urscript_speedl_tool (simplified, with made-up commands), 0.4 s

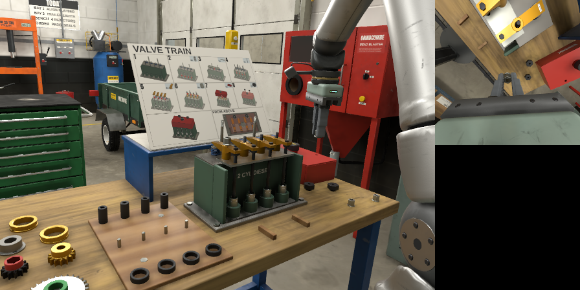R 265 170 807, 0 100 1, -9 -1 100, 16. Base. Camera 366, 1 26 97, 100 -4 0

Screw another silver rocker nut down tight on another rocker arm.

speedl(in_tool([0.172, -0.029, -0.078, 0.01, 0.00, -1.30]), a=5)
rq_move(255)
set_base([0.000, 0.000, 0.000])
